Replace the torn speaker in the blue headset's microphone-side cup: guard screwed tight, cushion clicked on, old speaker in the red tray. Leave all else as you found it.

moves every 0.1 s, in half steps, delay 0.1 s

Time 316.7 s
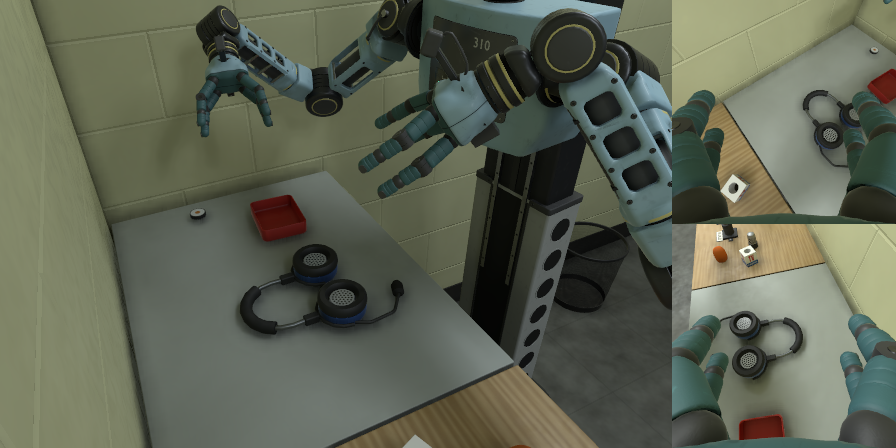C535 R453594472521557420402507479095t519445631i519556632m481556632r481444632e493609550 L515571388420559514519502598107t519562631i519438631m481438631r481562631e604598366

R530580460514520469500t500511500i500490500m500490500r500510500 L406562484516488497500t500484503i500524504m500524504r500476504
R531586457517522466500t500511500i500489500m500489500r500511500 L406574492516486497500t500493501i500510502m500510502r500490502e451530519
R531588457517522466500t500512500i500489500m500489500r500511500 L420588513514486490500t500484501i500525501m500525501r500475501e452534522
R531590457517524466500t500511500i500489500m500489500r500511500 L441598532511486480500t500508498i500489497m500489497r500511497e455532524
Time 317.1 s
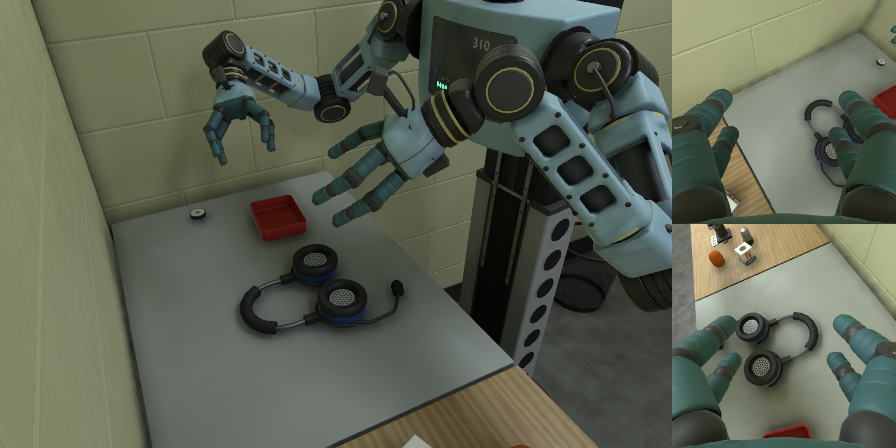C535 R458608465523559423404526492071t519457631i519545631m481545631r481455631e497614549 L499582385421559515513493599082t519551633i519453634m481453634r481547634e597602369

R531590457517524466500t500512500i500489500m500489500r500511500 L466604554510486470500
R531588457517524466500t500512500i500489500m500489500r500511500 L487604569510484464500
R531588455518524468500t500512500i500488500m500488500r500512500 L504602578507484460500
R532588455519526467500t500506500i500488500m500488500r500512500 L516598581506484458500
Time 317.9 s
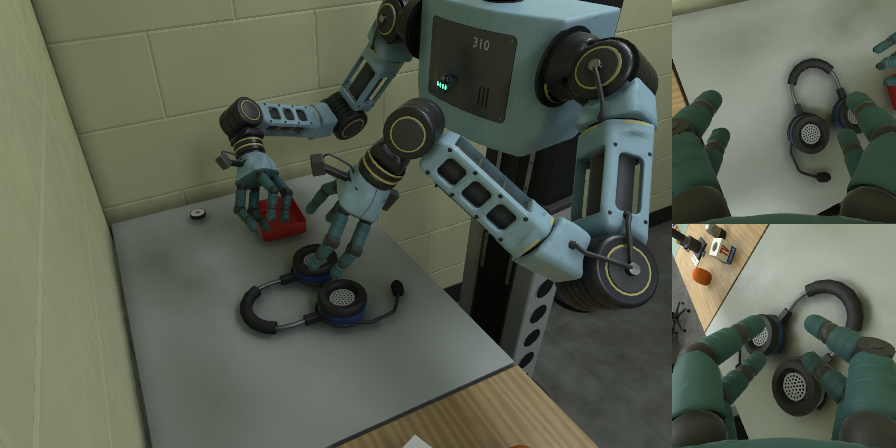C535 R468639449527565429425560526030t519478631i519524631m481524631r481476631e505622541 L497616408449586509489484598101t519559631i519442632m481442632r481558632e584610377

R526568448518526470500t500499500 L529592583502482458500e453492510
R524566449520526469500 L523596579500482458500e449482503
R524564447520526469500 L516598568498480459500e442482509
R524562447521528471500 L509598558499480461500e442488522
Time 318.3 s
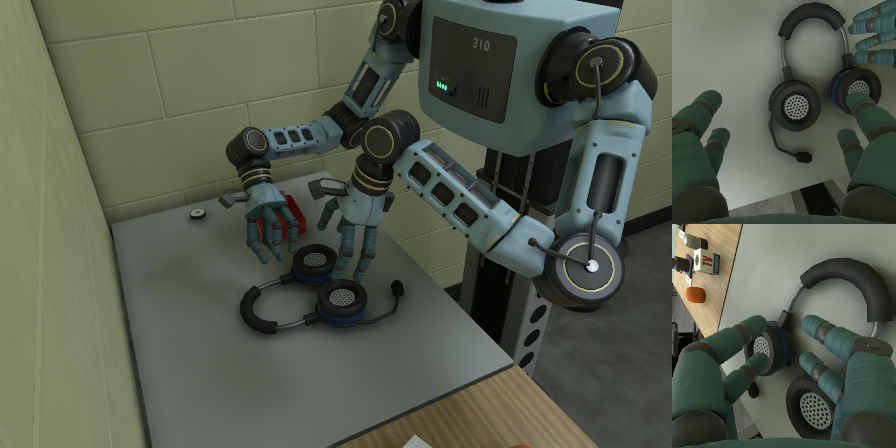C535 R471651441529567432442569544028t519478631i519522631m481522631r481478631e507624533 L502633422470595505474487596101t519559631i519442632m481442632r481558632e575608379

R523560445519528472500 L501596546499480461500
R524556447519526473500 L495592539497482463500e445502541
R518546457517522478500 L492576528497484470500e451498533
R516534470512516486500 L493556519498488478500e461494524
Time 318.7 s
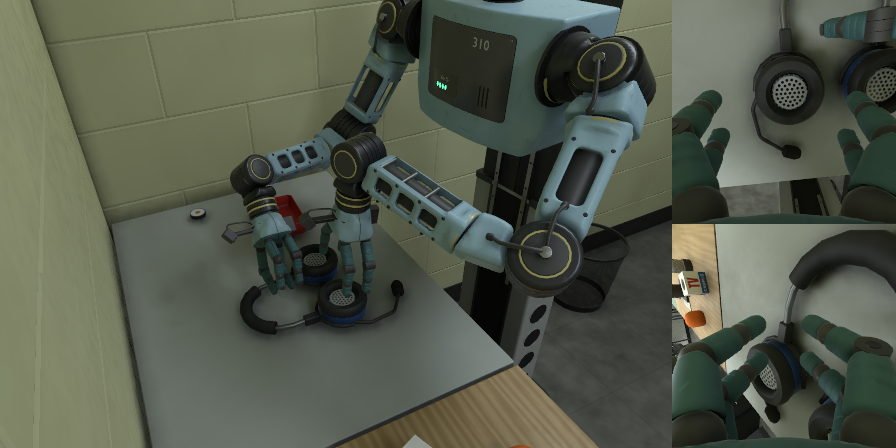C535 R475661431530570435462571559028t519478631i519522631m481522631r481478631e509625524 L502650429493600501461496592101t519559631i519442632m481442632r481558632e566608385

R510518485506510492500 L497530509
hold
hold
hold
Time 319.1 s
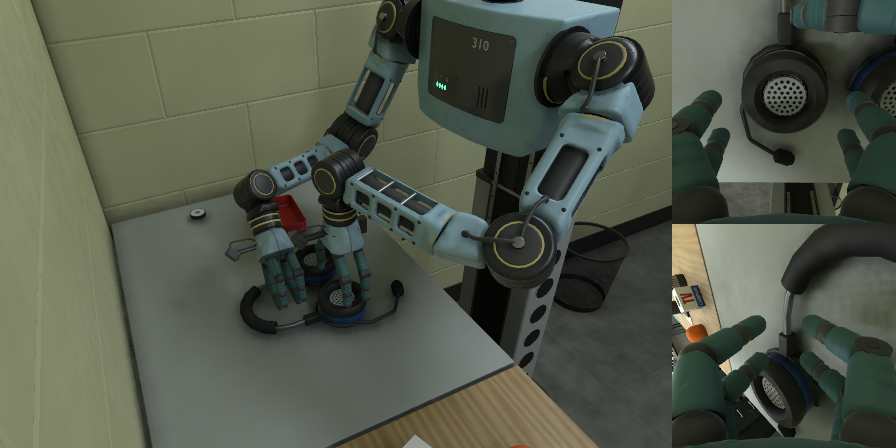C535 R477665428530571436470571564028t519478631i519522631m481522631r481478631e509626522 L501655431500600500457500590101t519559631i519442632m481442632r481558632e563608387

hold
R505506494 L500510500
R511516488 L498524501
R517526478 L498542501
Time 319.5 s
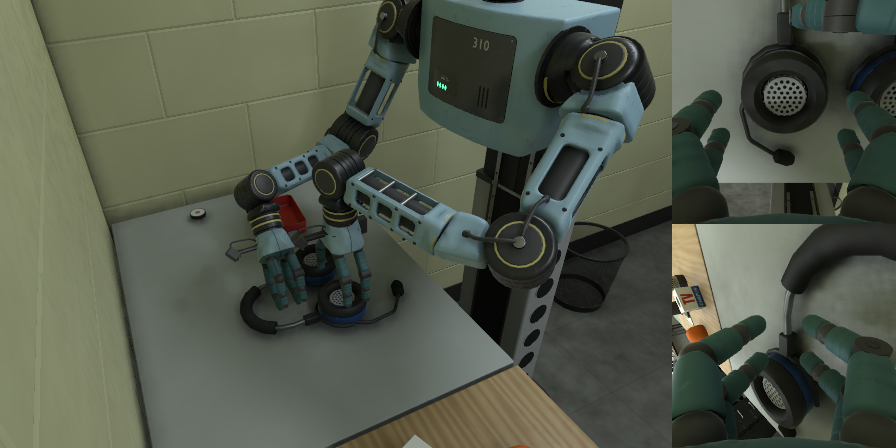C535 R477665428530571436470571564028t519478631i519522631m481522631r481478631e510626522 L501656431500600500457500590101t519559631i519442632m481442632r481558632e564608387

R518530476 L498552501
R515528479 L500550500
R511520486 L502538499
R508510491 L502522501
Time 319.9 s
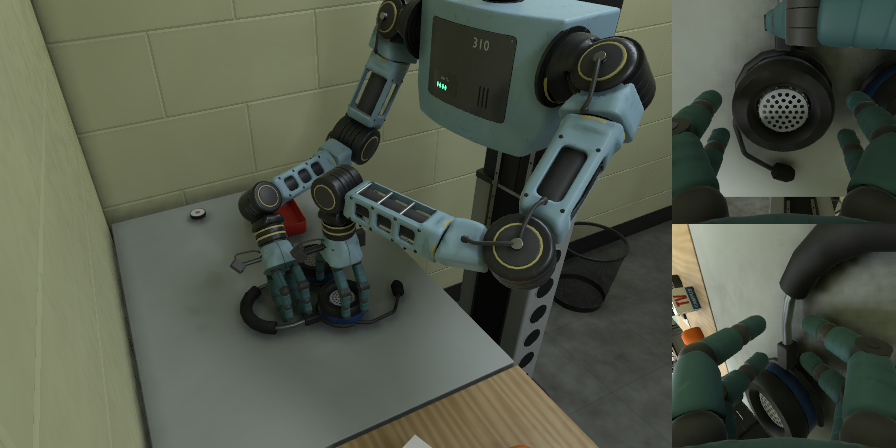C535 R479670424530571436470571564028t519478631i519522631m481522631r481478631e511626519 L501664431500600500457500590101t519559631i519442632m481442632r481558632e564610389

R505506496
hold
hold
Ri500504501m500504501
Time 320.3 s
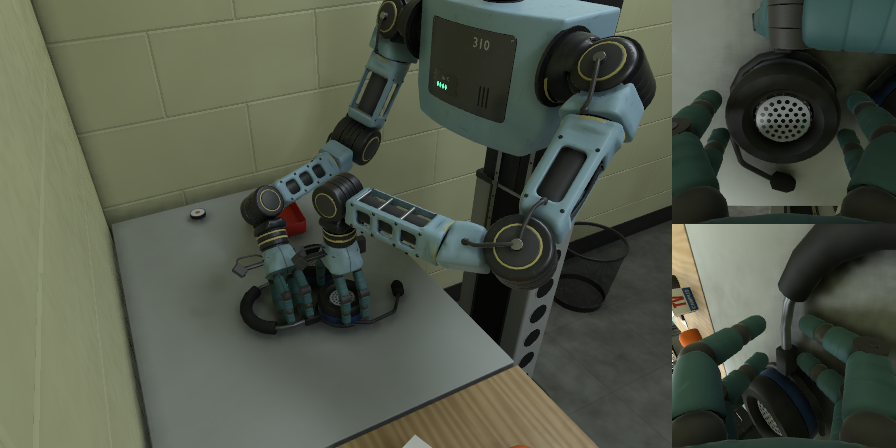C535 R480671423530571436469571564026t519478631i519520630m481520630r481478631e511626518 L501666431500600500457500590101t519559631i519442632m481442632r481558632e565610389

hold
Ri500505501m500505501
hold
Ri500506501m500506501 L502498499
hold
Ri500506501m500506501
Ri500506501m500507501 L502498499
Ri500507502
Rm500507502
Rm500507502
Rt500505500i500498501m500498501r500506500 Lt500489500i500511500m500511500r500489500
R502506501i500497501m500497501 L500502500
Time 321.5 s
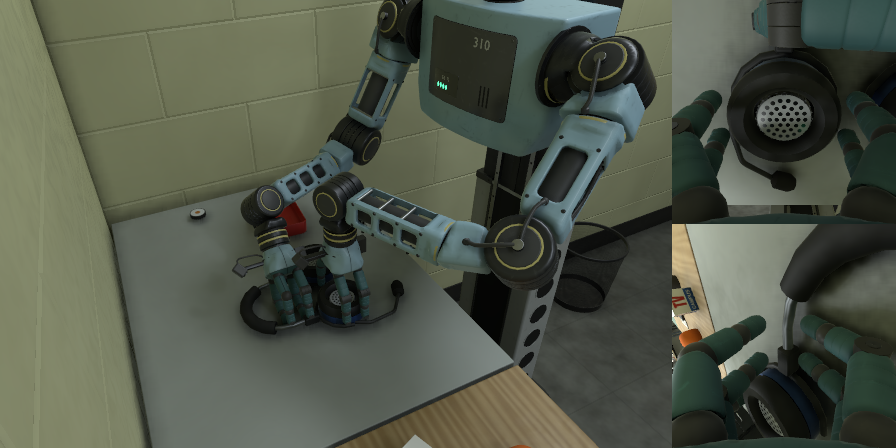C535 R480671423530571436469571564025t519479631i519520631m481520631r481479631e511626518 L501666431500600500457500590097t519556632i519443632m481443632r481557632e565610389

R502508499t500505500i500496500m500496500 Lt500490499i500510499m500510499r500490499
R502508499t500505500i500496500m500496500r500506499 L502502499t500498500i500500499m500500499r500500499
R502510499t500505500i500496501m500496501r500506500 Lt500487501i500520501m500521501r500480501
R502514501t500505500i500497501m500497501 Lt500472498i500544494m500545494r500456494
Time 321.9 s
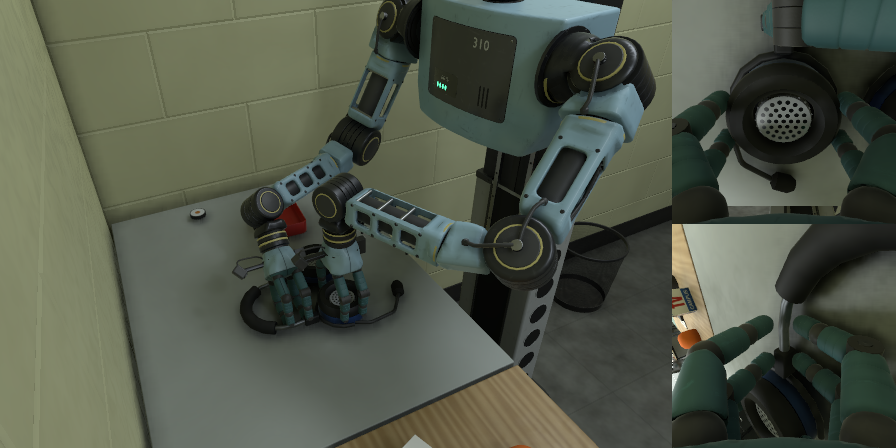C535 R480672423530571436470571564011t519486631i519513630m481514630r481485631e511626518 L501666431500600500457500590082t519549631i519451631m481450631r481549631e565610389

R502516501t500505500i500497501m500503501r500500499 Lt500460492i500559483m500560483r500441483
R504516499t500505500i500496500r500501499 Lt500461493
Rt500500499i500496500 Li500558483
Rt500500499i500496500r500501499 Lr500443483
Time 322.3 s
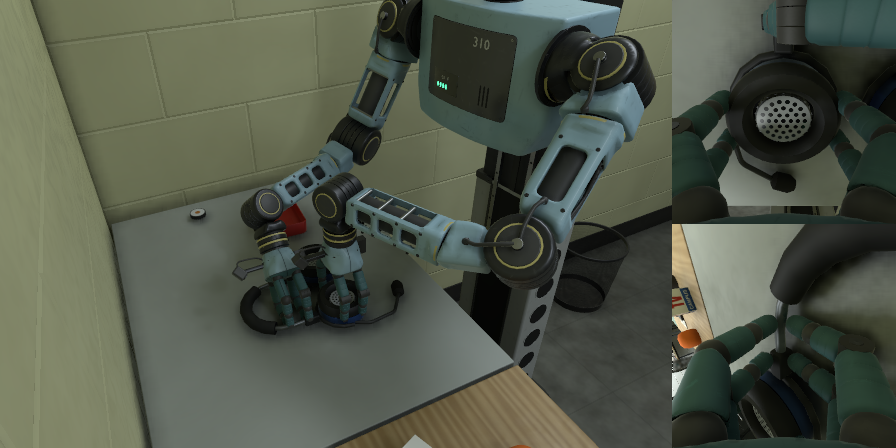C535 R479673424530570435470571563005t519487632i519509631m481511629r481482631e511626518 L501666431500600500457500590079t519547631i519452632m481452632r481547632e565610389

Ri500496501r500501500
Rt500507498i500493497m500497500r500510497
Ri500495497 L502498499
Rr500511497 L502496499
L502492499
R504510499 L502484499
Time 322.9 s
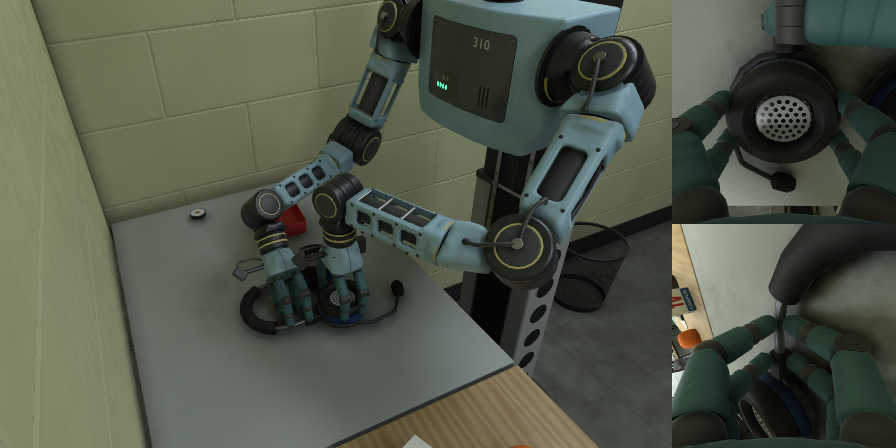C535 R479673423531570435470572563003t519487631i519507630m481509629r481482631e511626518 L501666431500600500457500590079t519547631i519452632m481452632r481547632e565610389

L502476499
Ri500494497m500497499r500510497 L501464502
L502468499
L500472500
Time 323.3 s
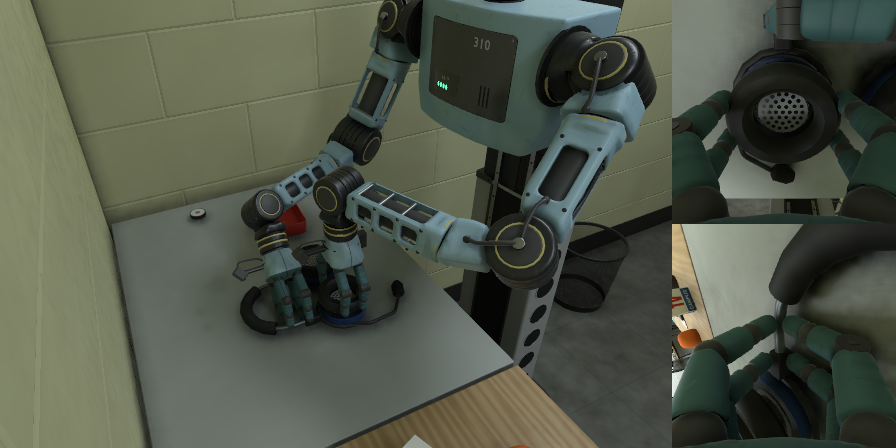C535 R480673423530570435470571563003t519487631i519506630m481509629r481482631e511626518 L501662431500600500457500590079t519547631i519452632m481452632r481547632e564609388

L501480498
hold
hold
hold
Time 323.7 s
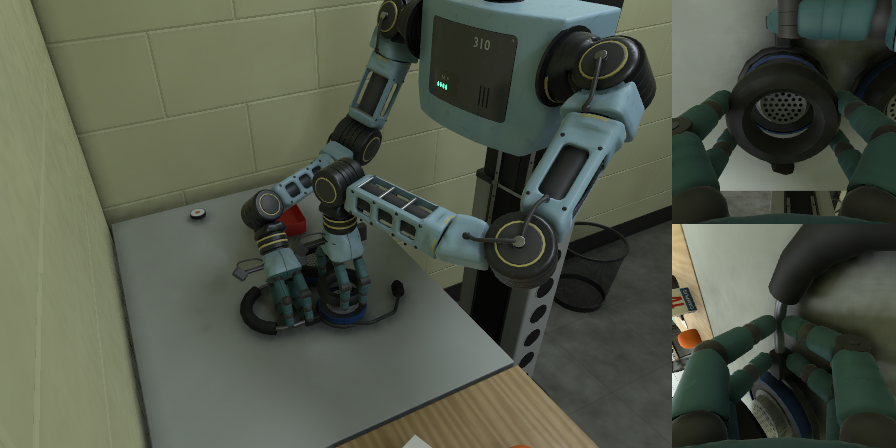C535 R480673423530570435470572563003t519487631i519506630m481509629r481482631e511626518 L501659431500600500457500590079t519547631i519452632m481452632r481547632e564608387

L500500500
hold
L501498498t499465495i501555486m501555486r501446486
L507494488t499472497i501545492m501545492r501456492
L514488471t499479499i501535496m501535496r501466496
L530486439t499484500i501528499m501528499r501474499
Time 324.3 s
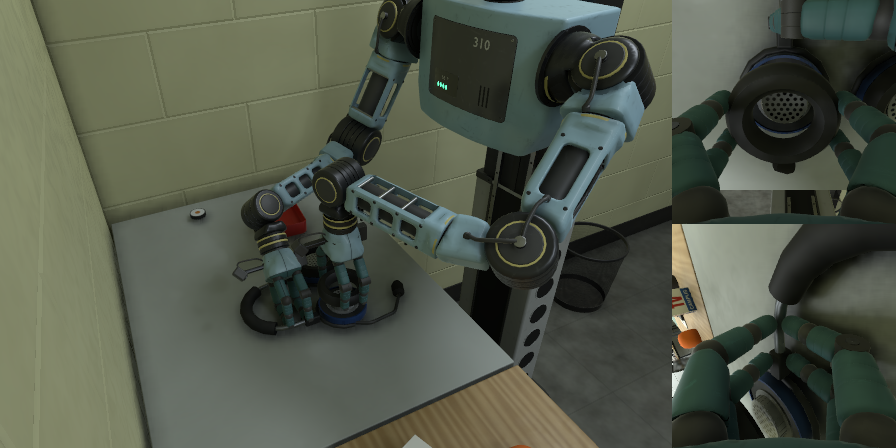C535 R480673423530570435470572563003t519487631i519506630m481509629r481482631e511626518 L502658429500600500457500590079t519547631i519452632m481451632r481548632e565608386

L542488408500502500500t499487501i501523500m501523500r501478500e561490446
L541492386500510500500t499489501i501520500m501520500r501481500
L526496376500522500500t499490500i501518500m501518500r501484500
Ri500496498 L485498379499534498500t499491501i501516501m501516501r501485501
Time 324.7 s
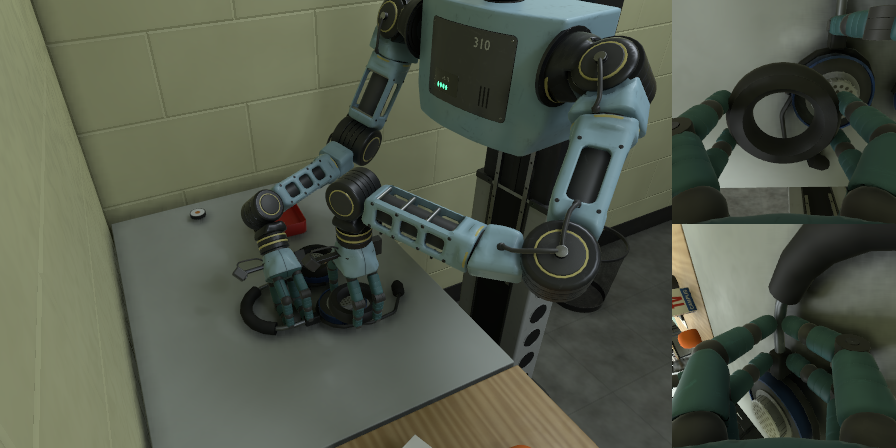C535 R480673423530570435470572563003t519487631i519506630m481509629r481482631e511626518 L508657412499600500462499592081t519548631i519451632m481451632r481548632e575605376

L445500387498540499500i501514501m501515501r501486501
L414500400500544500500t500492501i501513501m501514501r501487501
L402504410498546501500i501513501m501513501r501487501
L409526427499548502500i501512500m501513500r501488500
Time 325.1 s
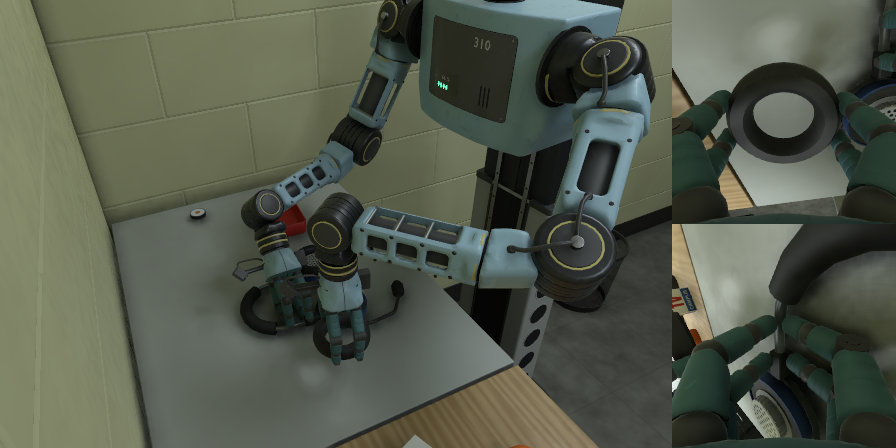C535 R480673423530570435470571563003t519487631i519506630m481509629r481482631e511626518 L496657394501600501486500599081t519548632i519451632m481451632r481549632e570599374

L427552443499548502500t499493500i501512500m501512500r501488500
L454574466499548502500
L478582483499546502500i501512501m501512501r501489501
L494568495499538502500i501511501m501512501r501489501
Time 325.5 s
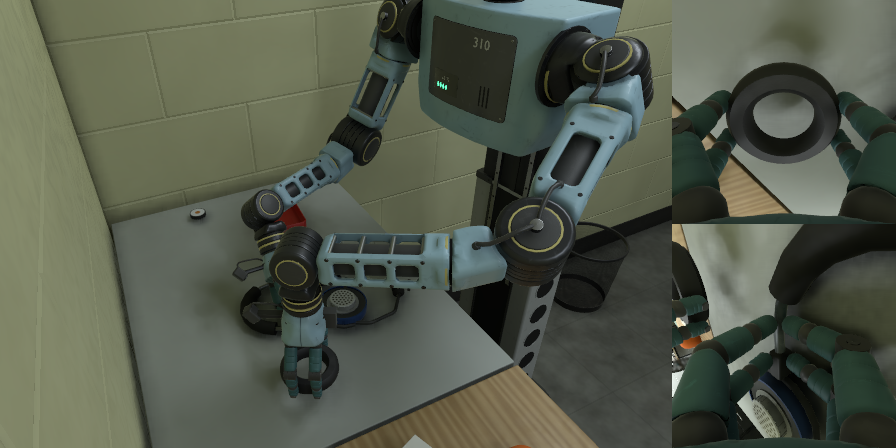C535 R480673423530570435470571563003t519487631i519506630m481509629r481482631e511626518 L487667387500600501514499599081t518549631i519451632m481451632r481549632e561598380

L500546500499528502500i501511501m501512501r501489501
L501522502i501511501m501512501r501489501
hold
L502504501500502500500
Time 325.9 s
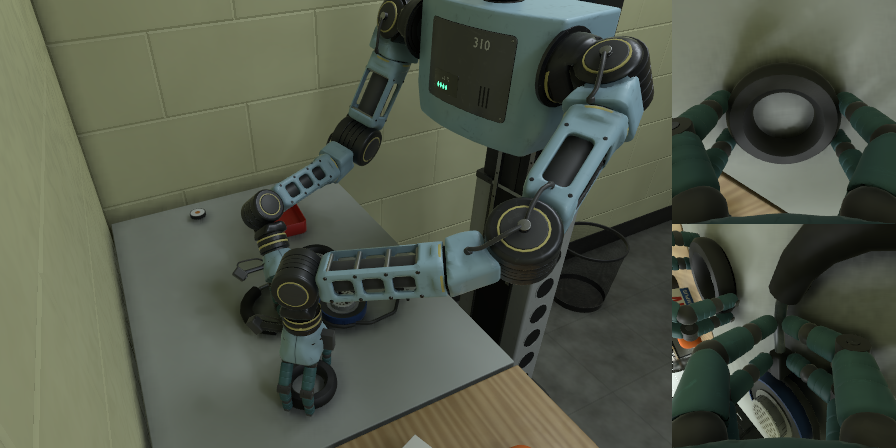C535 R480673423530570435470571563003t519487631i519506630m481509629r481482631e511626518 L487673387499600500526500597081t518549631i519451632m481451632r481549632e561599381

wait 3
L502502499t500497501i500506501m500506501r500495501
L502498499t500501500i500501500m500501500r500499500
L502484499t500502500i500498500m500498500r500502500
L501468502t500504500i500496500m500496500r500504500
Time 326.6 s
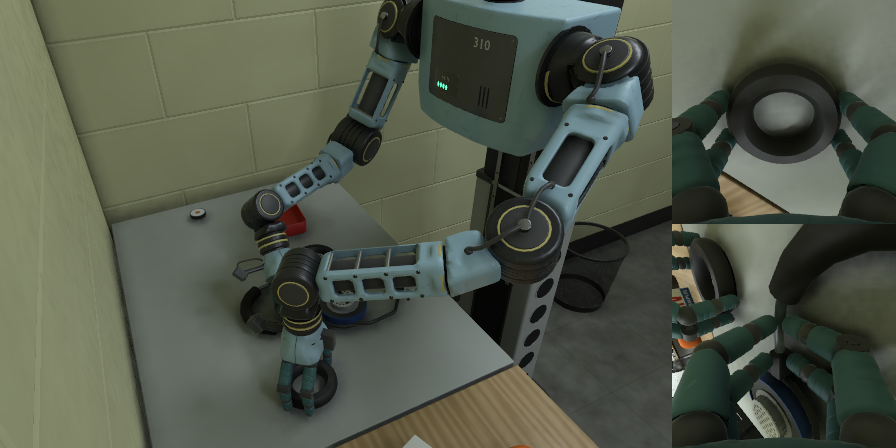C535 R480673423530570435470572563003t519487631i519506630m481509629r481482631e511626518 L487672387500600500526500596084t518550631i519450632m481450632r481550632e561599381

L501454502t500507500i500493500m500493500r500507500
L501452502i500493500r500507500
L500464500i500496499r500504499
Lm500499499
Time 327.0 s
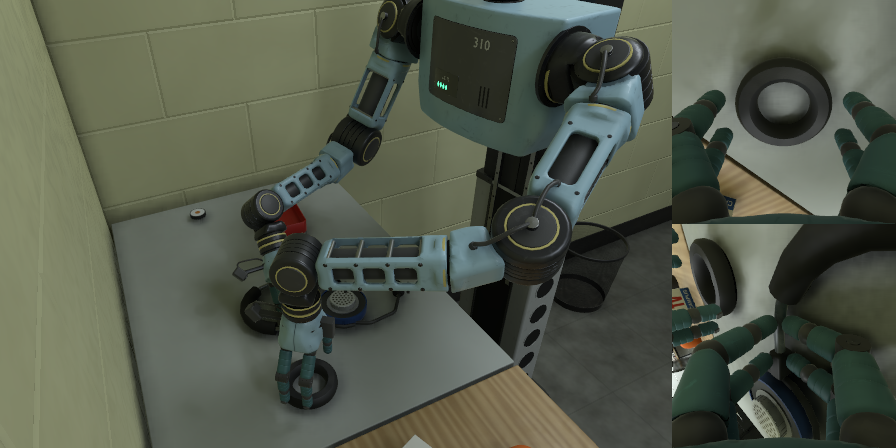C535 R480673423530570435470572563003t519487631i519506630m481509629r481482631e511626518 L487665387499600500526500597097t518556631i519444632m481444632r481557632e562597379

hold
hold
hold
L504486505500506500500t500495500i500506500m500506500r500494500
L510474512500514500500t500489500i500512500m500512500r500488500
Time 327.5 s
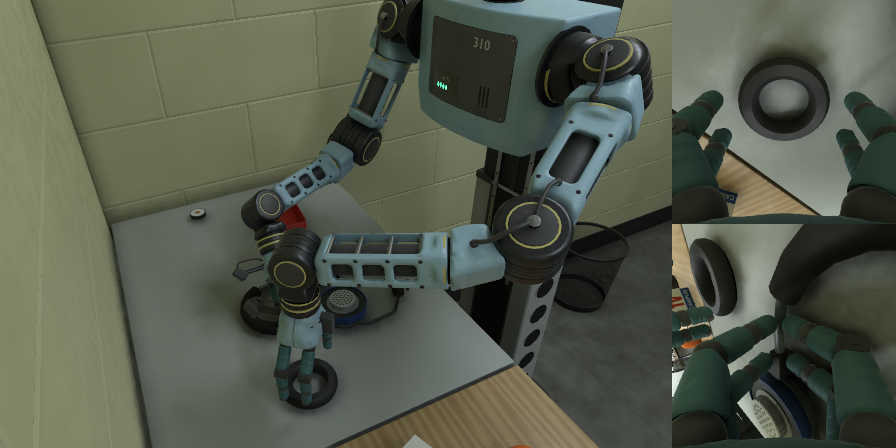C535 R480673423530570435470572563003t519487631i519506630m481509629r481482631e511626518 L487664387500600500526500597097t518557631i519443631m481444631r481557631e562596378

L530464531500526500500t500489500i500512500m500512500r500488500e526500482
L557464550500536500500t500489500i500512500m500512500r500488500
L582472565500544500500t500489500i500512500m500512500r500488500
L599484573499546498500t500489500i500512500m500512500r500488500
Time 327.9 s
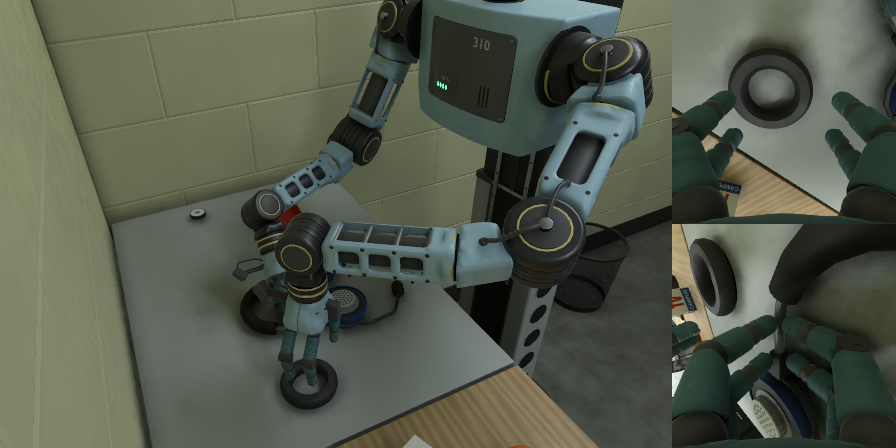C535 R480673423531570435470572563003t519487631i519506630m481509629r481482631e511626518 L490659391499600500538500593074t518545631i519455631m481455631r481545631e565596375

L597494586501548498500t500497500i500502500m500501500r500498500
L582498599501548498500t500495499i500509499m500509499r500491499
L542500613501548498500t500495500i500505500m500504500r500495500
L502504620501548498500t500494499i500508499m500509499r500492499
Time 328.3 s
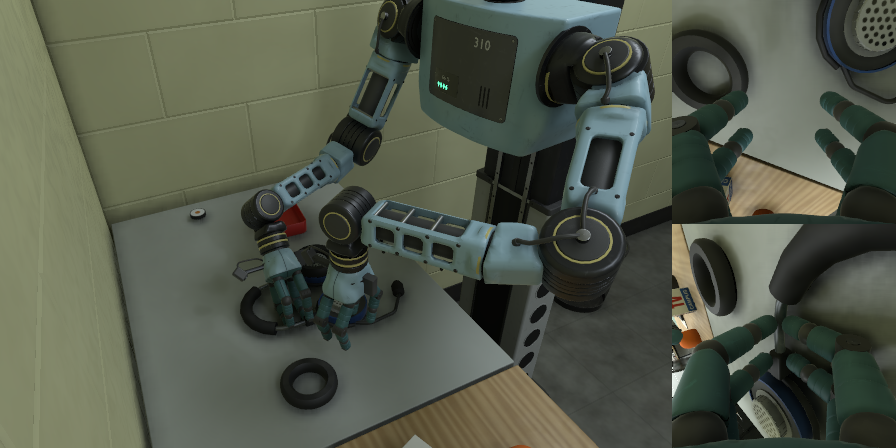C535 R480673423530570435470571563003t519487631i519506630m481509629r481482631e511626518 L507657407499600499564501577053t518535631i519466631m481466631r481534631e574598372

L470508624501548498500t500487498i500518497m500518497r500482497
L457514615502548499500t500499500i500500501m500500501r500500501
L466532581502546499500i500496501m500496501r500504501e445516554
L480548546501544502500e473518537
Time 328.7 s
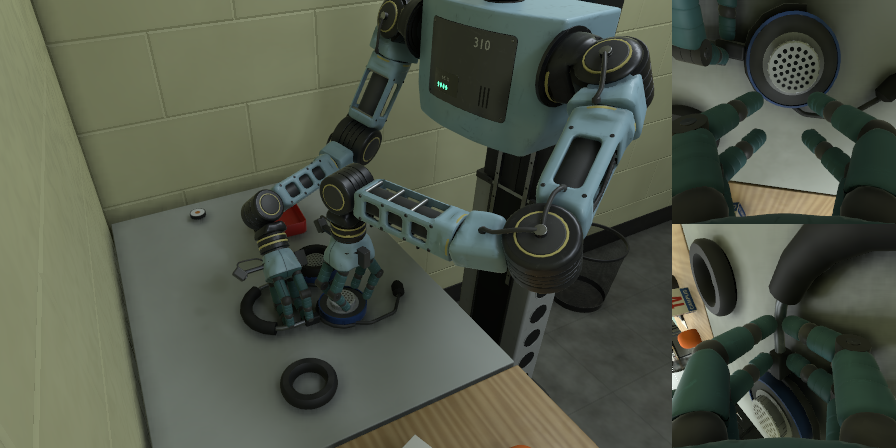C535 R480673423530570435470572563003t519487631i519506630m481509629r481482631e511626518 L503658427500600500583500556036t518527630i519475630m481475630r481525630e562600381

L494546516501538502500
Rt500507497i500497499 L499534504501534502500t500501500m500498500
L502516499500556500500
L499508498500584500500
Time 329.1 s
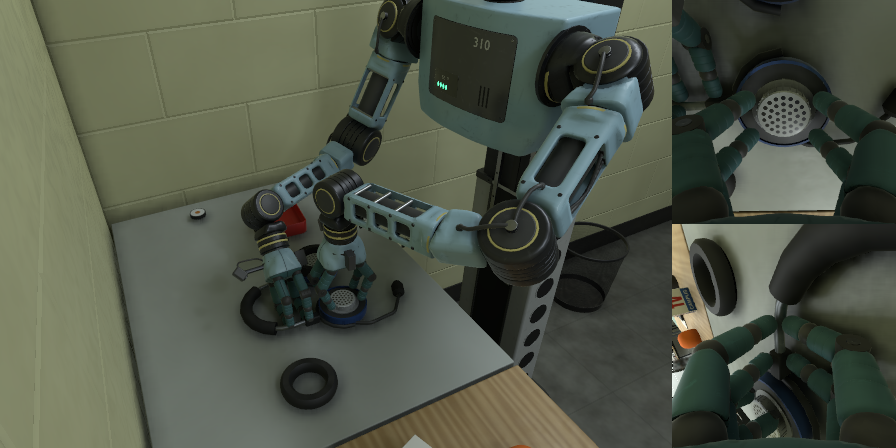C535 R480673423530570435470571563003t519487631i519507630m481509629r481482631e511626518 L501665431500600500594500535046t518531631i519469631m481469631r481531631e560601384

L499502498502606499500
L499500498502616499500
L502500499502618499500
L502498499500614500500
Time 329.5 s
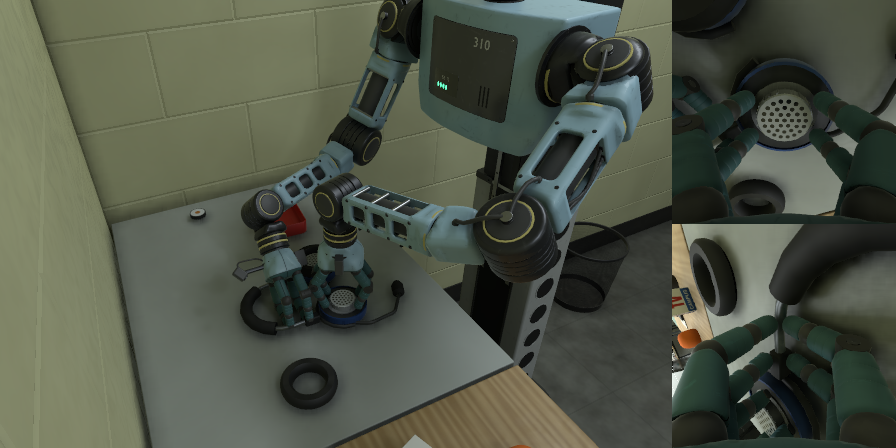C535 R480673423530570435470572563003t519488631i519507630m481509629r481482631e511626518 L501666431500600500599500484046t518531631i519469631m481469631r481531631e559598382

L502500499500580500500e485472492
L502500499500544500500
hold
hold
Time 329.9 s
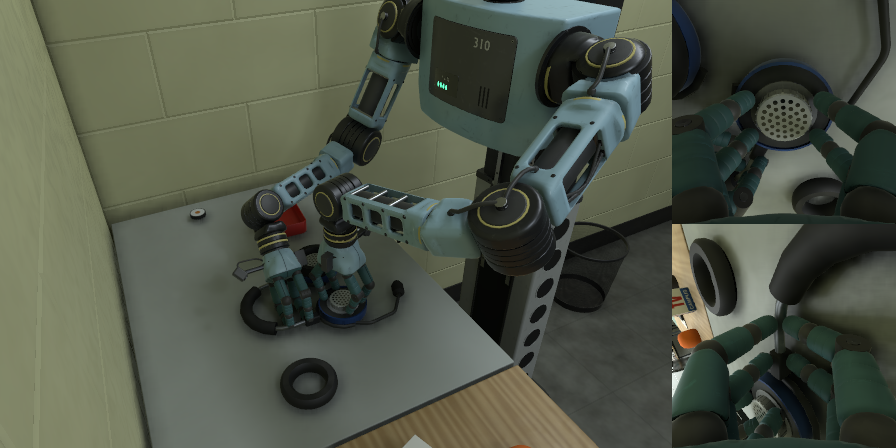C535 R480673423531570435470572563003t519488631i519507630m481509629r481482631e511626518 L501666431500600500577500436046t518531631i519469631m481469631r481531631e556593381

hold
Lt500495500i500505500m500505500r500495500
L500502500
Lt500495500i500505500m500505500r500495500
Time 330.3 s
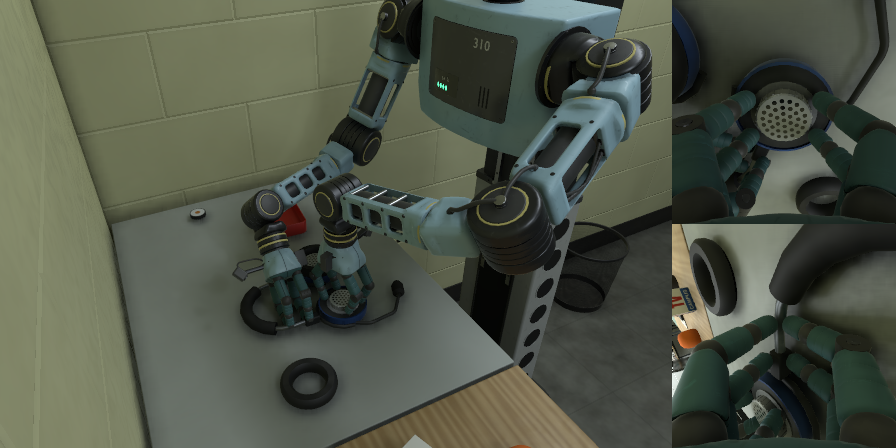C535 R480673423531570435470571563003t519488631i519507630m481509629r481482631e511626518 L501666431500600500577500436040t518528631i519472631m481472631r481529631e556593381

Lt500495500i500505500m500505500r500495500
Lt500495500i500505500m500505500r500495500
L502500499t501500500i500505500m500505500r500494500
Lt500497499i500504499m500505499r500495499
L502500499500492500500t500490497i500514495m500514495r500486495
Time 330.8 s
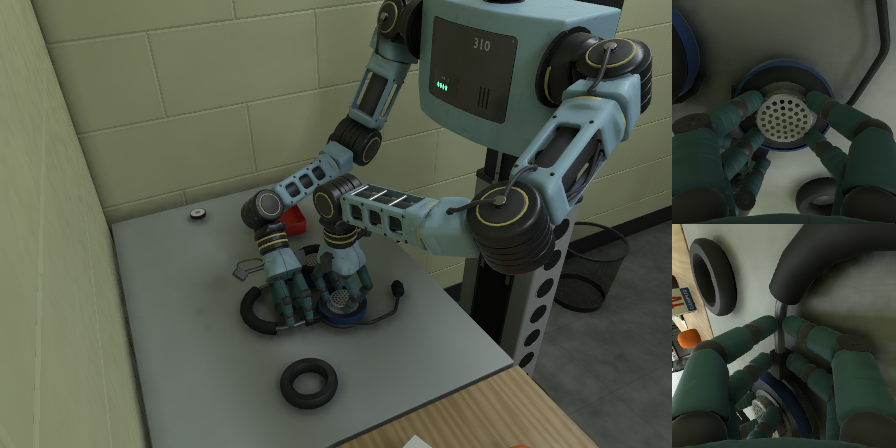C535 R480673423531570435470571563003t519488631i519507630m481509629r481482631e511626518 L501666431500600500577500436033t519525631i519476632m481475632r481525632e556593381

L502500499500454500500t500486496i500519493m500519493r500480493
L502500499500412500500t500488496
L500500500500378500500t500488496i500519493m500520493r500481493
L500500500500366500500
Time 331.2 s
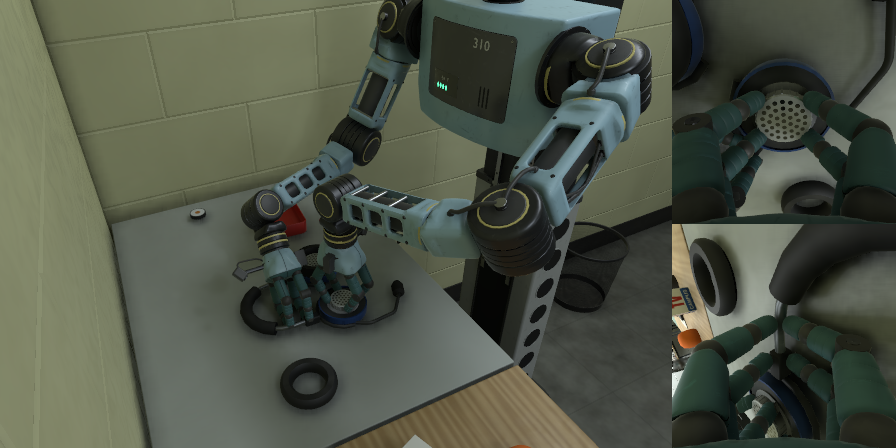C535 R480673423531570435470572563003t519488631i519507630m481509629r481482631e511626518 L501666431500600500593500462029t519522630i519477631m481477631r481523631e557595381

L500498500500362500500t499487496i500522492m500522492r500478492
L502498499500362500500t499486495i500524490m500524490r500476490e518532511
L502498499500362500500t499485495i500525490m500525490r500475490
L502500499500362500500
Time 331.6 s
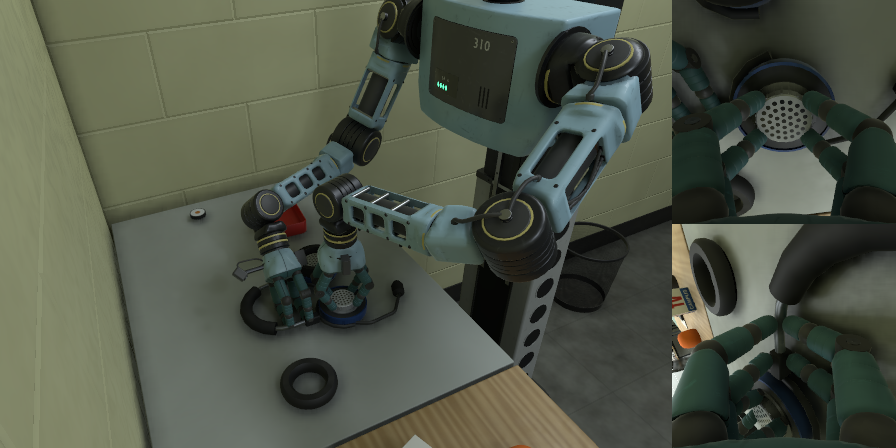C535 R480673423531570435470571563003t519488631i519507630m481509629r481482631e511626518 L501666431500600500592500540028t519522630i519477631m481477631r481523631e560600383

L502500499500362500500
L502498501500360500500
L501498502498360501500e516534520
L501498502498362501500
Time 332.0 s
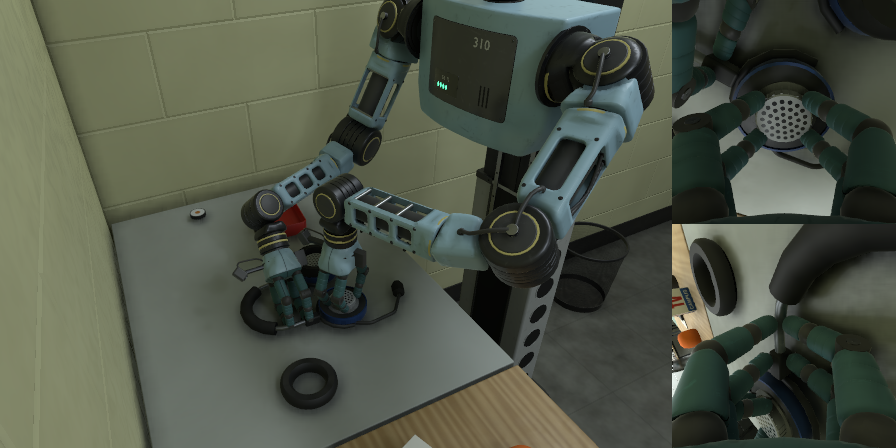C535 R480673423531570435470572563003t519488631i519507630m481509629r481482631e511626518 L501666431500600500534500594028t519522630i519477631m481477631r481523631e562605385

L500498500500362500500
L500498500500362500500
L502498499500362500500e517534528
L502498501500362500500
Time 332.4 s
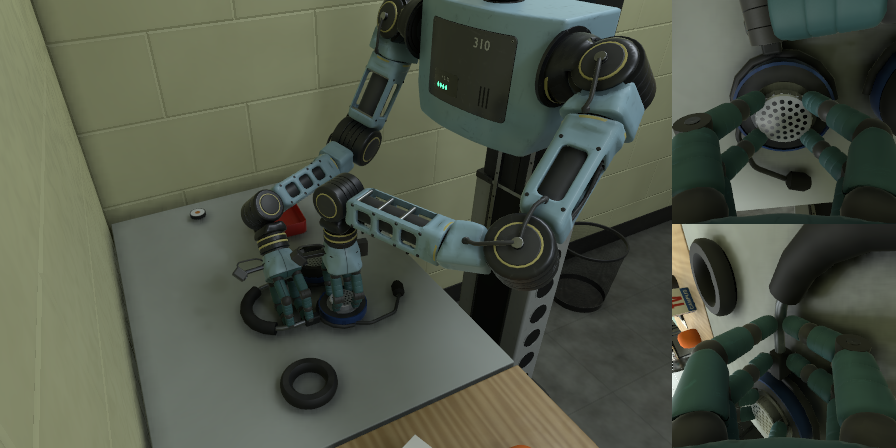C535 R480673423531570435470571563003t519488631i519507630m481509629r481482631e511626518 L501666431500600500455500589028t519522630i519477631m481477631r481523631e565611389

L502498501500362500500e511522522
L501498502500362500500e503508510
L501498502500362500500e500504506
L501498502500362500500e499500502
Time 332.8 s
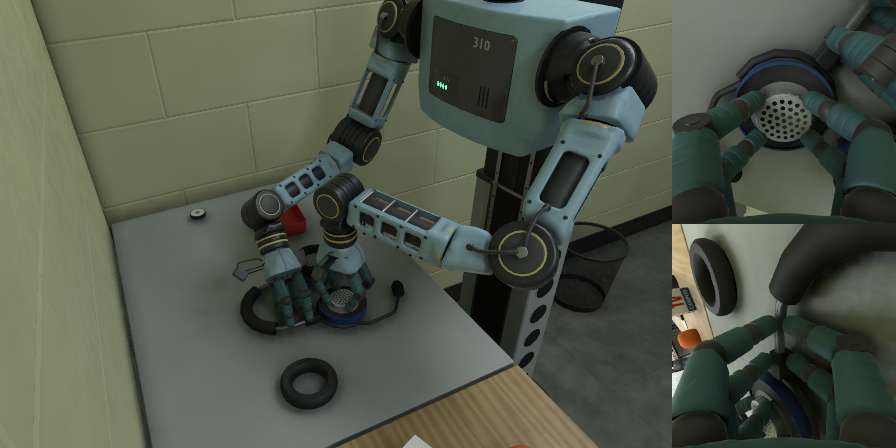C535 R480673423531570435470571563003t519488631i519507630m481509629r481482631e511626518 L501666431500600500404500529028t519522630i519477631m481477631r481523631e567614392

L501498502499362498500e496498501
L501498502499362498500e499500502
L500498500500362500500e498500501
L500498500500362500500e499498498
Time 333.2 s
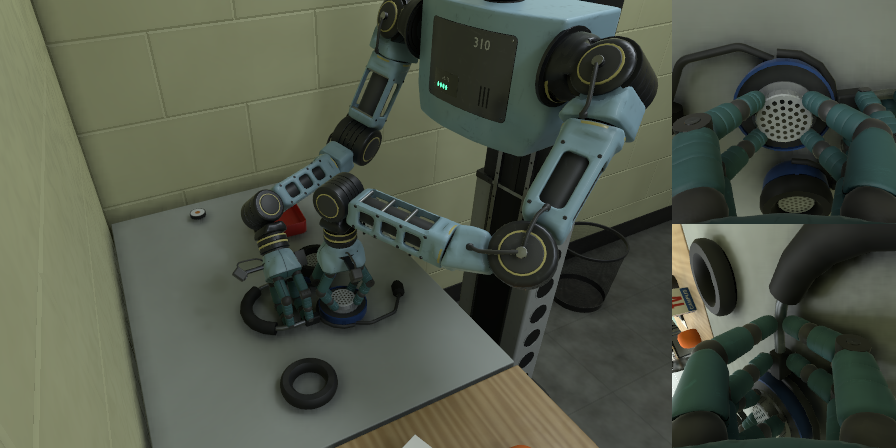C535 R480673423531570435470571563003t519488631i519507630m481509629r481482631e511626518 L501666431500600500409500459028t519522630i519477631m481477631r481523631e567614392

L500498500500362500500e500502500
Rt500506498m500496498 L501498502500362500500e498500501
L501498502500360500500e499500498
L500498500500360500500e501502502
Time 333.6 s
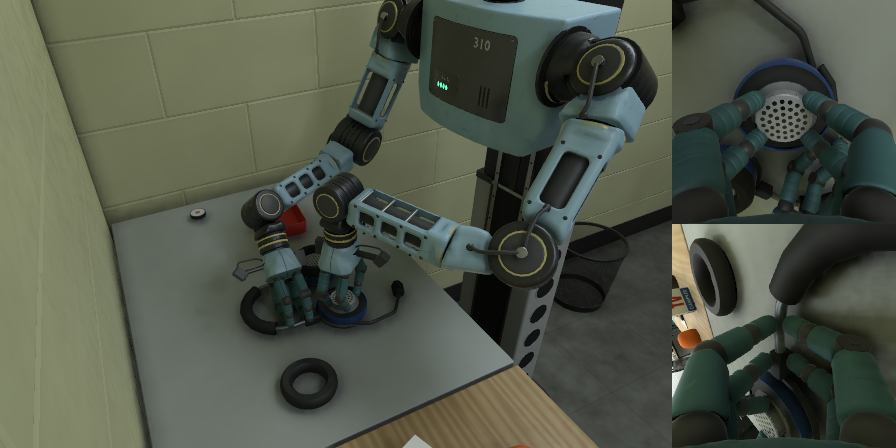C535 R480673423531570435470571563003t519487631i519507630m481509629r481482631e511626518 L501666431500600500476500403028t519522630i519477631m481477631r481523631e567614392

L500498500500362500500
L500498500500362500500
L501498502500362500500
L499496502501370502500e533556590
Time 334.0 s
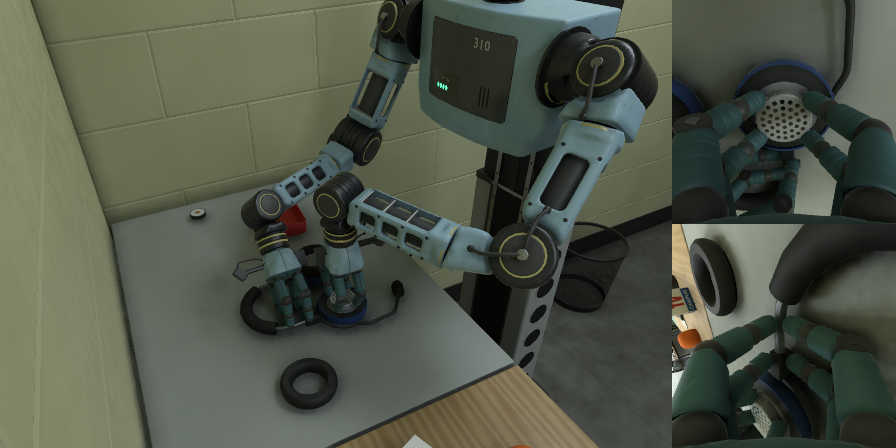C535 R480673423530570435470572563003t519487631i519507630m481509629r481482631e511626518 L501666431500600500545500411028t519522630i519477631m481477631r481523631e568616394

L500492500500406500500e530552595
L502484499e521536571
L504482499
L501482498
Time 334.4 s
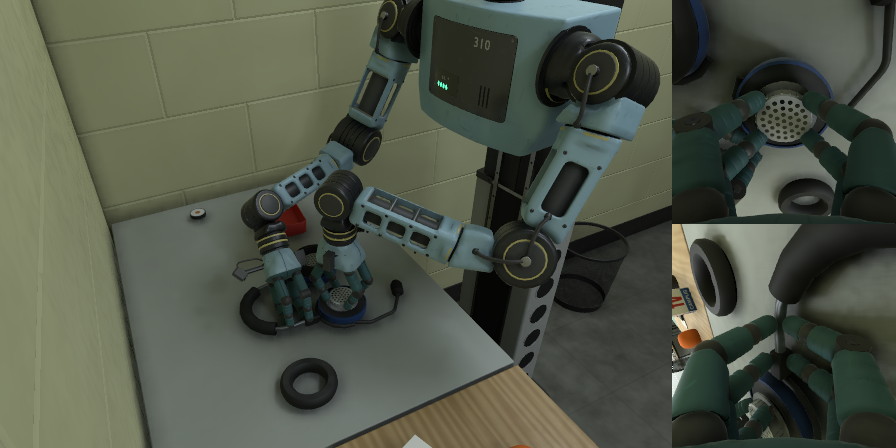C535 R479673423530570435470572563003t519487631i519507630m481510629r481482630e511626518 L501664431500600501588500453028t519522630i519477631m481477631r481523631e572624407

L502486499i501525490m501525490r501475490
L502492499500500500500
hold
Li501525490m501525490r501475490
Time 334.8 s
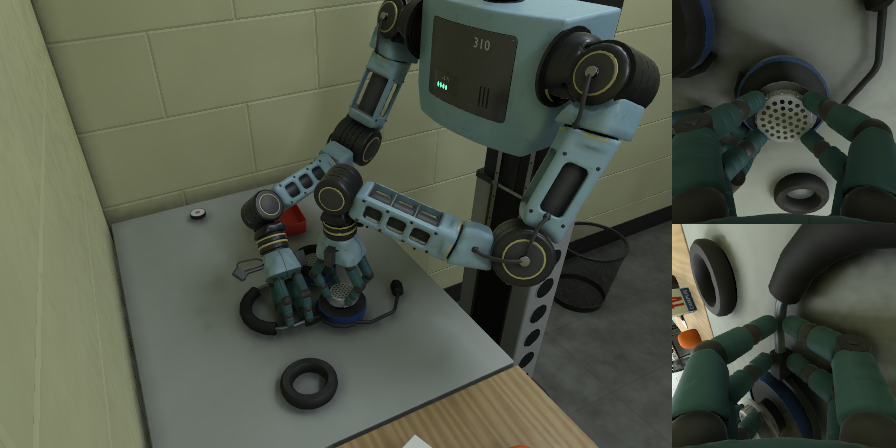C535 R479673423530570435470572563003t519487631i519507630m481510629r481482630e511626518 L501662431500600500588500453028t519522630i519477631m481477631r481523631e572624408

Li501525490m501525490r501475490
Li501525490m501525490r501475490
R504504501t500503499i500498499m500498499r500505499 L503494495500502500500i501525490m501525490r501475490
R504492501t500499500i500499500m500500499r500499500 L505486490500508500500i501525490m501525490r501475490
R504486501t500498500i500502500m500502500r500498500 L514478477499516504500i501525490m501525490r501475490
R502486499t500496500i500505500m500504500r500496500 L528472460497524509500i501525490m501525490r501475490
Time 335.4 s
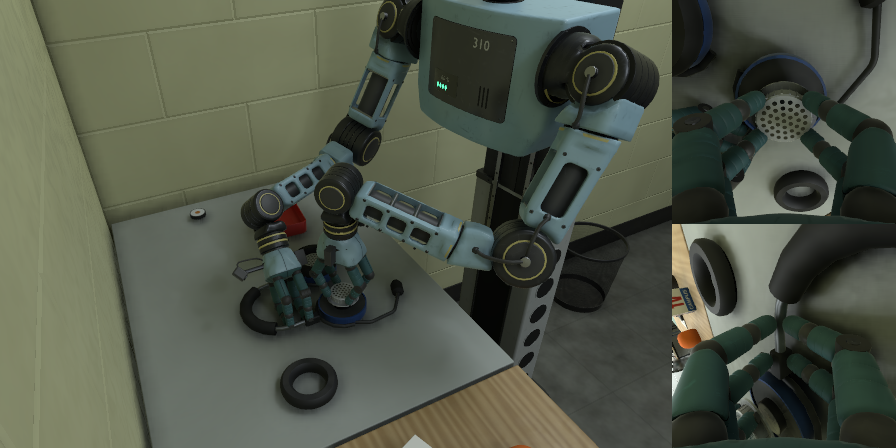C535 R480672423530570436470571564005t519486631i519507630m481510628r481481631e511626518 L502660429500600500587500450028t519522630i519477631m481477631r481523631e573624406

R501486504t500493500i500513500m500508501r500494500 L544474445494530516500i501525490m501525490r501475490
R500484506m500507501r500498500 L555482433491534519500i501525490m501525490r501475490
R496476514502498501500i500509501m500506502r500501500 L559490426490534522500i501525490m501525490r501475490
R493464519505498503500m500504501r500502500 L563494425488534522500i502525490m502525490r502475490
